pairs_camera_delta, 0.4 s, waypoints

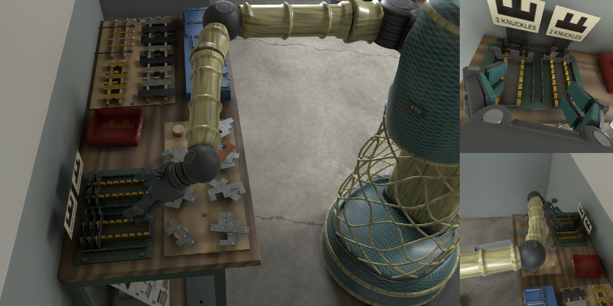R -237 116 1193, -75 39 54, 10 -73 67, 105. Camera 1038, -1 -67 -74

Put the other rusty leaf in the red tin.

position x=+118 y=-72 z=+61 rotation rx=-5.2 ry=+26.7 rz=-4.1
